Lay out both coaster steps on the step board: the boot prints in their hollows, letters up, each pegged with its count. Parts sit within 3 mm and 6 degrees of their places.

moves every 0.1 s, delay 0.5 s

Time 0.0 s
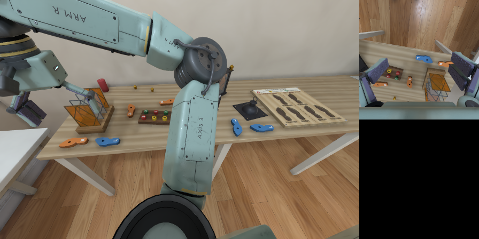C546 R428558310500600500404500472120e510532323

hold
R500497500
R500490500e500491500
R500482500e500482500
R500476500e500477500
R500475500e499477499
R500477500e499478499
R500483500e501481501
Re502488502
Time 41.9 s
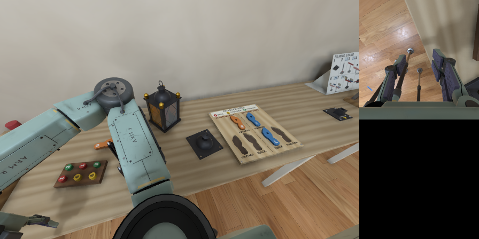C546 R400623253500600500514500599056e453556324

B501521500
B501518500
B501516500
B501513500
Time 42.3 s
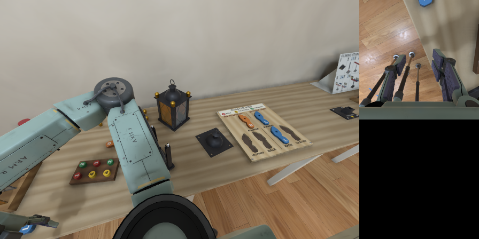C546 R400623253500600500514500599056e454556324

B501510500
B501507500
hold
hold
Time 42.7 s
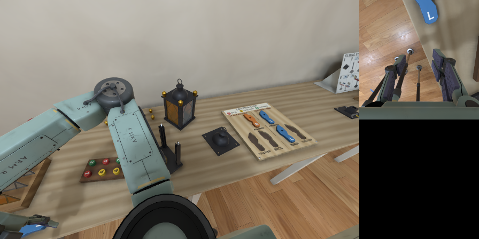C546 R400623253500600500514500599056e454556325

hold
R491494497
R480488493
R463483488
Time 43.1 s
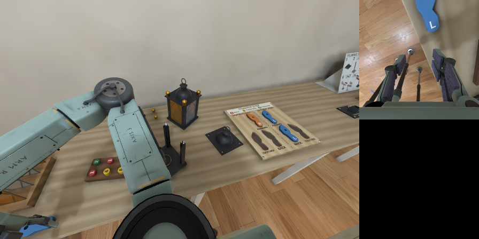C546 R400623253500600500514500599056e455556325

R449482487500499500500
R438489488500494500500
R431498492500488501500
R430509497500480501500
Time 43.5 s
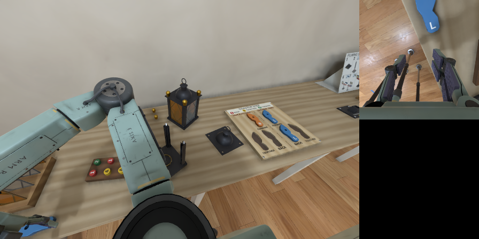C546 R399623252500600500514500599056e454555324

R430517501500473501500
R434526506500470501500
R440530509500472502500
R450529511500477502500
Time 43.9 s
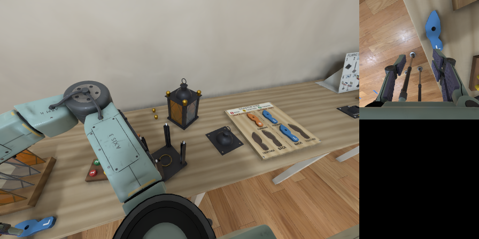C546 R376616247501600500509500600056e436555311

R462525510501484502500
R473519508501491502500
R483513505
R491506503
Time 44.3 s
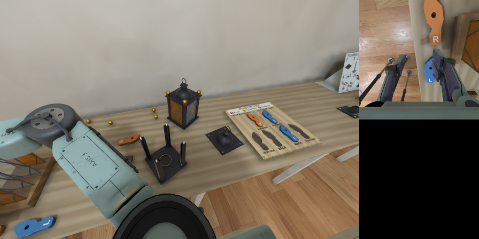C546 R352622247502600499477501597056e424563300

hold
hold
hold
R499506501
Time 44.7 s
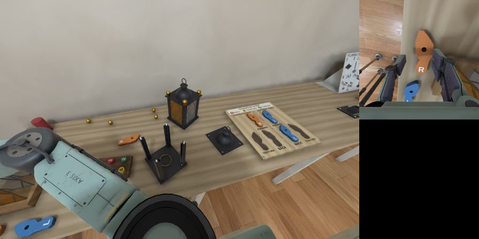C546 R334633251501600500454501589056e415572289

R498512502
R498515502
R499512501500500500475
R500507500
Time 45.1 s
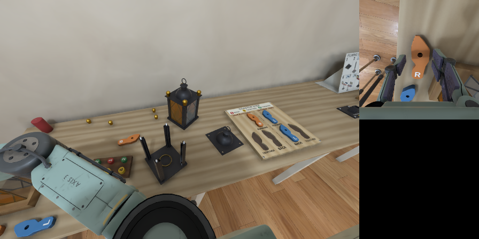C546 R333633251500600500454500589056e415572288

R500503500
R500501500
hold
hold
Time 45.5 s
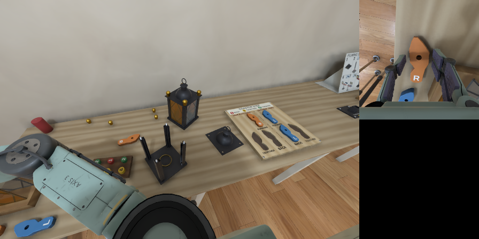C546 R332638252500600500454500589056e415574288

R500495500500500500490
R502489500
R510486501
R520486504
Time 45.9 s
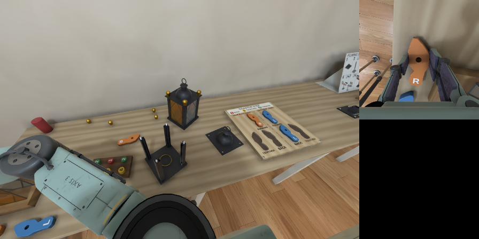C546 R332639252500600500454500589042e415575288

R535482508500503500500
R548477511500505500500
R558473514499507499500
R564471516499508498500
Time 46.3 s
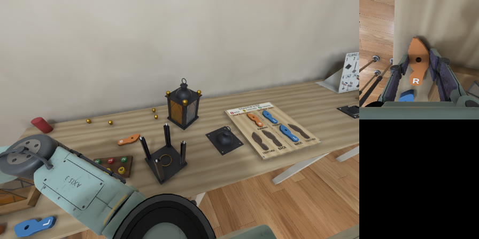C546 R333636252500600500454500589042e416573290

R565470517499509498500
R564470518500510499500e549481535
R563470520500510499500
R562471522500510498500
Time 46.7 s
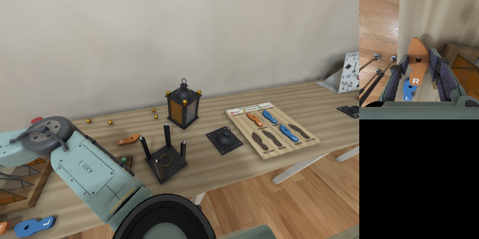C546 R348629255498600501458499591042e428565306

R562471524500511498500
R562471525499512498500
R560471527499512499500
R560471531500512499500e567494513
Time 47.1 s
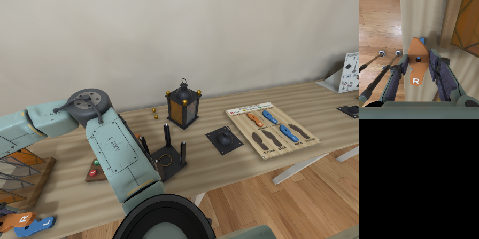C546 R375616263498600500471499596042e449557322

R558473533500512498500
R557474536499512498500
R557474539500513499500
R557475540500513499500
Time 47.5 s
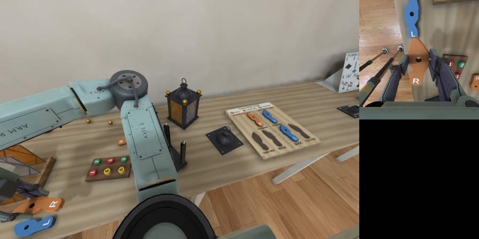C546 R401605273499600500486500599042e475550331

R556479540500513499500e574499482
R556482541500513499500e573499475
R557484540500513499500e571494465
R560486541500513499500e568496459
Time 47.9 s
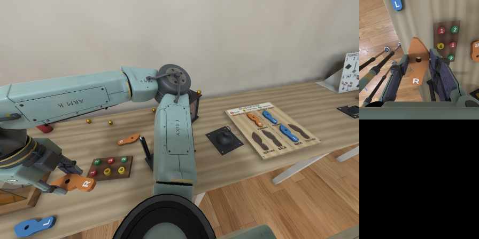C546 R425594287499600500503500600042e505551333

R561489539500513499500e563495453
R561493538500513499500e556495449
R562496536500513499500e549496448
R564499534500513500500e542495445
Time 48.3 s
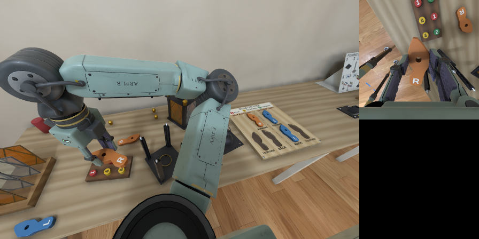C546 R448586304499600500522500598042e536551323

R567502532501514500500e536501448
R567504529501513499500e529498449
R568507527500513499500e523502455
R569509524500513499500e519506461
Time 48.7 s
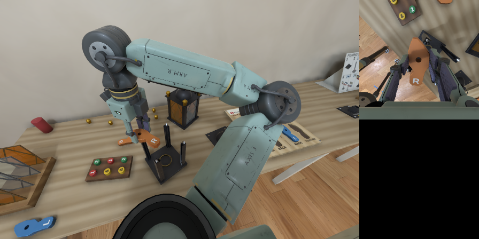C546 R470582318500600500538500593042e555550308

R568511522501513500500e515502461
R569512521501512500500e511501466
R569514518501512499500
R570516518500512499500e509511479
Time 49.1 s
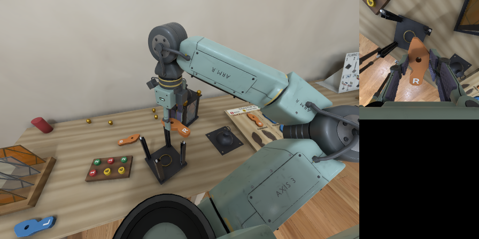C546 R500583332500600500556500583042e573550283

R570517517500512499500e504500480
R570518516501511499500e503500483
R570520514501511499500e504507490
R569521514501511500500
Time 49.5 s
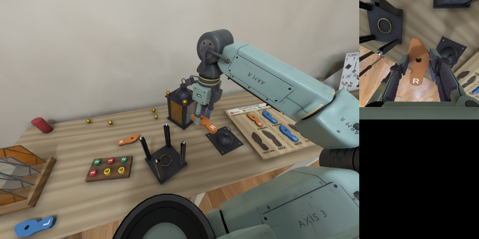C546 R528588341499600500570501571042e579553269

R568523513500510499500
R569525512500510499500
R569528511500509499500
R566530511501508499500
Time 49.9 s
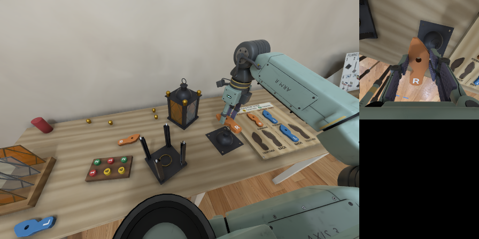C546 R557595348500600500581501559042e581555263

R562533510501507499500
R556535508501505499500
R545535506
R533533504500501498500
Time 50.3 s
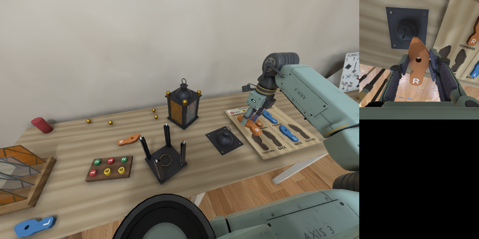C546 R585605353499600499589501546042e582561265

R519527503
R509519502
R504511502
hold
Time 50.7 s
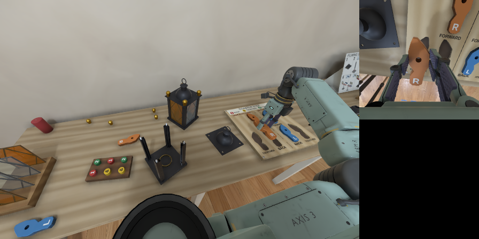C546 R609618356499600500592501539042e582569272

R500500500
hold
R502500500
R510501503
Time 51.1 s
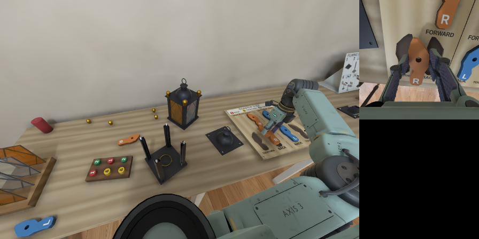C546 R616628357500600500592500538042e582573274

R519503505
R524507506
R522511505
R514513503
